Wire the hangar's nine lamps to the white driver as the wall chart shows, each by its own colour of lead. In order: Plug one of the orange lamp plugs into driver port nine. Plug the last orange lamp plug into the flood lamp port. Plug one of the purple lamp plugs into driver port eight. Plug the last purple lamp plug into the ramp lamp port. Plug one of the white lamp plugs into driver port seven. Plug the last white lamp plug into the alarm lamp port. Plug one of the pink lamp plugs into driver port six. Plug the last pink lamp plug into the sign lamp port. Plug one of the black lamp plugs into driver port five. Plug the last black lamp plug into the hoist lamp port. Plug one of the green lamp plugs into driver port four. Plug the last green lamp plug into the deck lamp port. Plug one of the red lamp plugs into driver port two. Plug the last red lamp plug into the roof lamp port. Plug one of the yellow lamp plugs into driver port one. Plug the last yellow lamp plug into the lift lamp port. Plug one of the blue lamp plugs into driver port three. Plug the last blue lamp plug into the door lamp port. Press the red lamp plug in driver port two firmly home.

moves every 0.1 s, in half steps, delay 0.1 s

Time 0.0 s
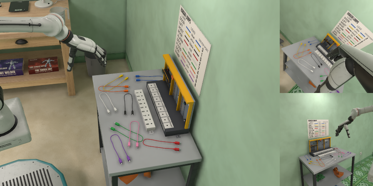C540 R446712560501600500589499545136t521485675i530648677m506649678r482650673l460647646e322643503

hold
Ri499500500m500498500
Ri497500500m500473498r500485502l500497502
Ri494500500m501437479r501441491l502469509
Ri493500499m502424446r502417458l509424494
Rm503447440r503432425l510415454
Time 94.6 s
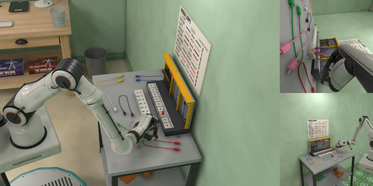C540 R540783518579555525496463593000t525551654i526579657m509564589r486561579l469559572e443667480

R523484536488532489500
R525482538484530488500
R526482540482530490500
R527482538483530492500
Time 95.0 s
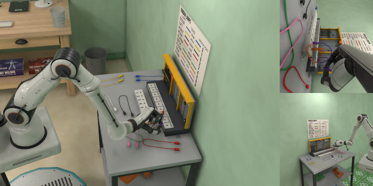C540 R547780524587550500516471594000t525551654i526579657m509564589r486561579l469559572e439662492

R529480539483528492500
R527482538485526495500
R523484536488524499500
R520490529492518500500
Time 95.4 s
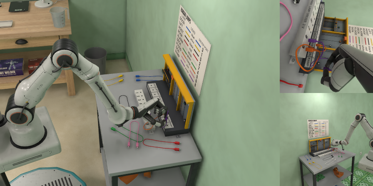C540 R554776530585545473538482591000t525551654i526579657m509564589r486561579l469559572e436660506

R515500524494514501500
R507504514498508502500
hold
hold
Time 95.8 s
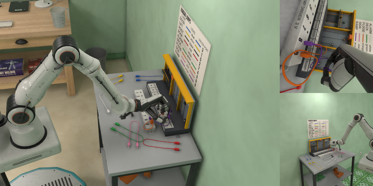C540 R557777534582545464546486587000t525551654i526579657m509564589r486561579l469559572e436661510

Rt501510496i502490495
Rt500507498i501493497
hold
R500496500t501507497
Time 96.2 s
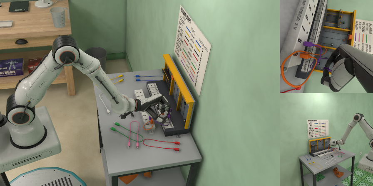C540 R557776534582545464546486588000t524551654i526579657m509564589r486561579l469559572e436661510

Ri502492496
hold
hold
hold
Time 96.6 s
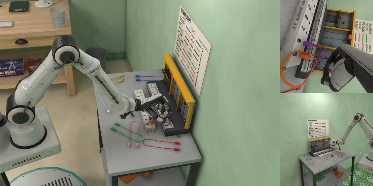C540 R557776534582545464546486588000t524551654i527579657m509564589r486561579l469559572e436661510

R495508505502500502500
R489520512501500504500
R486526516503500505500
R487526514503500505500
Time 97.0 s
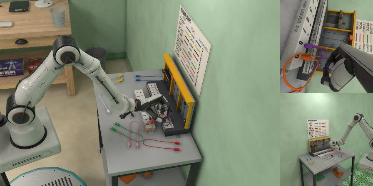C540 R556778535581546464546486588000t524551654i527579657m509564589r486561579l469559572e436662511

R490524508
R495522503
R498512500
Rt501509496i501491495
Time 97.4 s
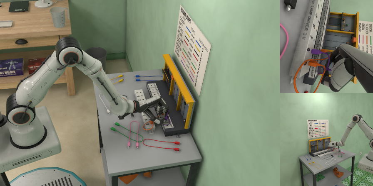C540 R555784538580549465547486587000t525551654i527579657m509564589r486561579l469559572e439664513

Rt501511495i501489494
Rt501512495i502488494
Rt502513494i503487493
Rt502517492i503483490
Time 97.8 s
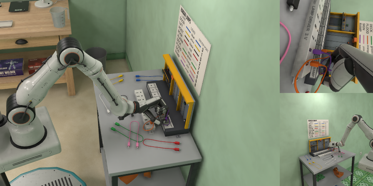C540 R554785538580549465547486587000t524551654i526579657m509564589r486561579l469559572e439665513

R500506500t503521490i504480488
R500516500500498502500t502521489
R503518495t503522489
R509506488i503479487
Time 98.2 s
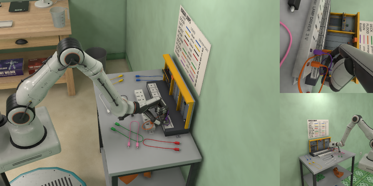C540 R554786538580550466546486588000t523551655i527578658m509564589r486561579l469559572e440666513

R510502482
R511500476
R511498476
R511498478
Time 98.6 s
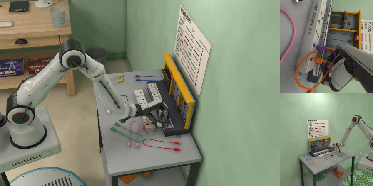C540 R557787534580550466546486588000t523552655i527578658m509564589r486561579l469559572e442667511

R507498487t503518491i502482489
Rt503514494i501486492m500501498r499501498l500501499
R494496507t503511496i501489494
R489494514m500500499r500501499
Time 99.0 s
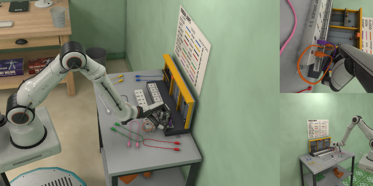C540 R559787531580549466546486588000t522551655i526578658m509565588r485562578l468560571e442667510

R489494514t503511495m500499501
R492496509
R497500503
R498504502m500500501r499500501l501499501
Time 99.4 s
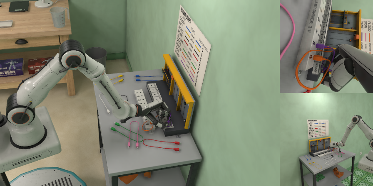C540 R557787534580549466546486588000t523551655i528578658m509564588r486562578l468560571e441666511

R498508500501500496500
R497508497501500494500
R497510497503500495500t503512495i501488493
R497510497503502495500t503514494i501486492
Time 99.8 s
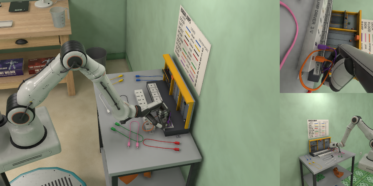C540 R557788534581548466546484588000t523552655i527578658m509564589r485562579l469559572e443668511

Rt504516492i502484490
Rt504518491i503482489
Rt505520490i504480487
Rt505522489i504478486
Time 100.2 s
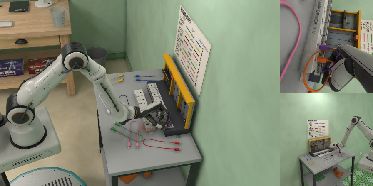C540 R557789534582546466546482587000t522552654i527579658m509564589r485562579l469559572e444669512

hold
hold
Ri505478486
hold
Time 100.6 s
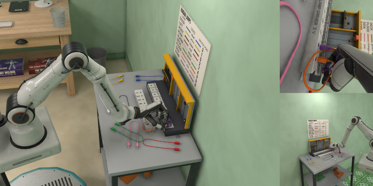C540 R557789534582547466546482587000t521552655i526579658m509564589r485562579l469559572e444669512

hold
R498504498497500503500
R498504498496498507500
R498508498
R497510497500500500500
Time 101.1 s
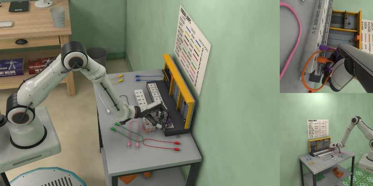C540 R557789534581548466546485588000t521552654i526579658m509564589r485562579l469559572e443668511

R497512497501502496500
R497516495503500495500
R497518495503500497500
R497518495
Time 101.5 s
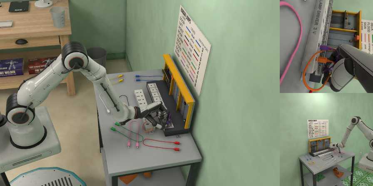C540 R557789534582546467545482587000t521552654i526579658m509564589r485562579l469559572e445670512

R497516495500502498500
R499510496500500500500
R498506498497500505500
R500502498494500509500
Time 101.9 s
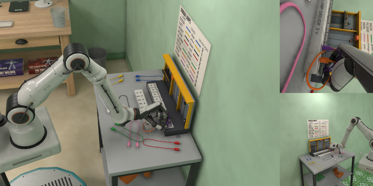C540 R556790534582546467545481587000t521552654i526579658m509564589r485562579l469559572e445671512

R500498500494500511500
R500494500494500511500
R500494500
R500494500498500502500
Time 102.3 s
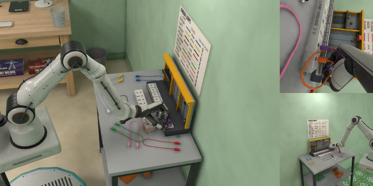C540 R557790534579551465547489588000t522552655i526579658m509564589r485562579l469559572e442668512

hold
hold
hold
R498496498500500500500t504515492i503486490m500500503r500499502l501499502
Rt503502498i501500496m500499506r501497508l502496505
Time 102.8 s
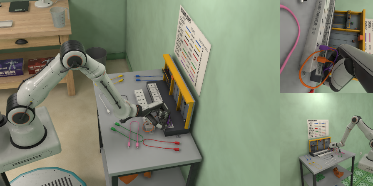C540 R557790534578551464547490588000t522552655i526578658m509564589r485562579l469559572e442667512

Rt502493499i499510498m499498513r500498509l502496512
Rt501491501i499511499m499499507r500498506l501498510
R498498502t500492501i498510501m500500503r500500503
Rt500497501i499506501m500500503r500500503
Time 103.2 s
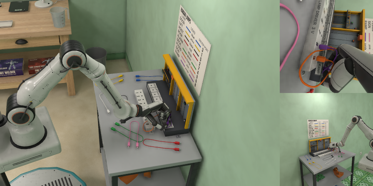C540 R557790534578551465547490588009t524545655i525588656m509562600r486558589l470555584e442667511

Ri499504501m500500503r500500503
Rt500501500m500500503r500500503
Ri500501500m500500503r500499502
R494496501
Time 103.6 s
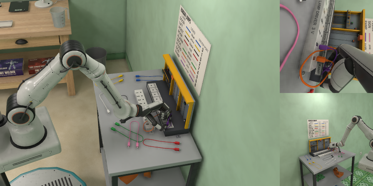C540 R557790534578551465547490588012t524543655i524593657m509562603r486558592l470556584e442667511

R475486503t500503499i500497499
R454472505t501507497i501493497m500500497r500500497l500501497
R439462508t501511495i502489495m500500495r500500496l501500496
R435460507t501510496i502490496r500500496l501501496
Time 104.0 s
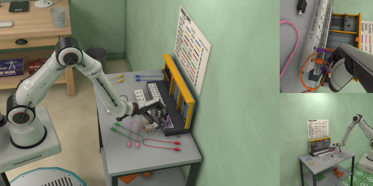C540 R548785536578551465546489588002t525551652i526586654m509562601r486558590l470556582e435661511

R440466506t499493503i499504503m500500503r500500503l500500502
R450472504m500499505r500500503l500500503
R469482502m500500503r500500503
Rm500501502r500500502l501499502
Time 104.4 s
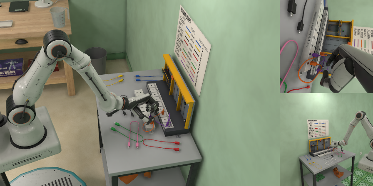C540 R538779537578551465546489588009t524544655i525589657m509561604r486558592l470556584e427655511

R500498498
hold
R496498499500498500500
R488498498504492499500
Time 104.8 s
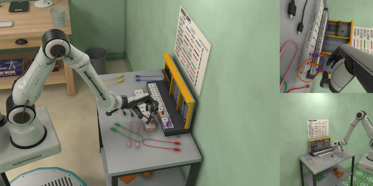C540 R538779537578551465546490588011t524543655i525590657m509562605r486557594l470555585e426655511

R478500497509484498500
R470502496513478499500
R466504497518474500500
R466504497520472504500
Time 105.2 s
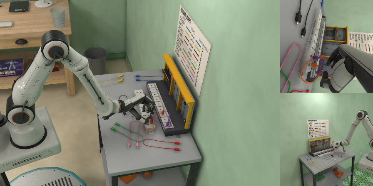C540 R532779538583553482532481593011t524543655i525590657m509562605r486557594l470555585e427654506

R466506497521470507500
R468504497523470507500
R466506497522470511500
R470504498520470512500
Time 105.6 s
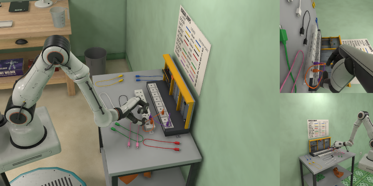C540 R525781539581558509512468594011t524543655i525590657m509562605r486557594l470555585e430656497

R472504498518470512500
R472504498516468514500
R474504499514466513500
R476504499510466512500
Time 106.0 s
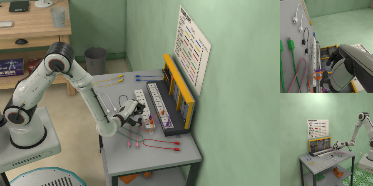C540 R518782540571562534494458590011t524543655i525590657m509562605r486557594l470555585e435659490

R476504499508466512500
R478502499505466513500
R480502500501464513500
R482502500498464510500
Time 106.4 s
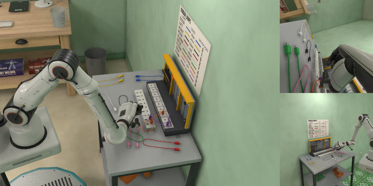C540 R512783541554566553475453585011t524543655i525590657m509562605r486557594l470555585e440663486

R481502504494464509500
R480502506492466509500
R480502508490466508500
R479502514491466506500
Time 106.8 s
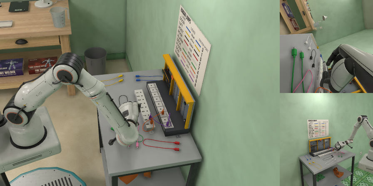C540 R508784542537571560458455579011t524543655i525590657m509562605r486557594l470555585e442666486

R476502517489466506500
R473504523487466505500
R474502525485468505500
R474502525485468505500
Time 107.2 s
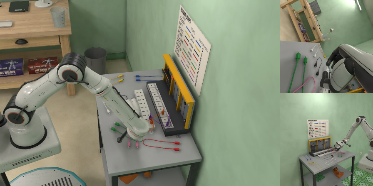C540 R502785547518578560440460570011t524543655i525590657m509562605r486557594l470555585e445668490

R477502524485468503500
R477502524483468503500
R476502526483468503500
R474502525481468502500
